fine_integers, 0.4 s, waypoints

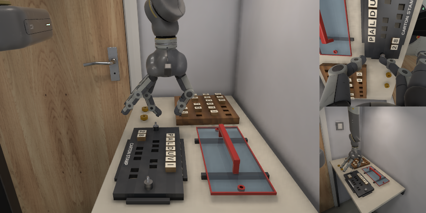R 465 54 92, 0 0 -100, -98 20 0, 36, tips 0 -31 176, 30 121 160, 0 29 178, -30 123 158. Camera 347 -590 354, 13 92 -36, 99 -16 -4
46482,5390,9213,19848,-24301,32,3603,0,-3075,17578,3034,12079,16033,0,2858,17820,-3034,12295,15847

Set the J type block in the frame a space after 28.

59109,10529,9337,20023,-24293,3,2696,0,-2679,17528,3034,12404,15682,0,2257,17704,-3034,12444,15670
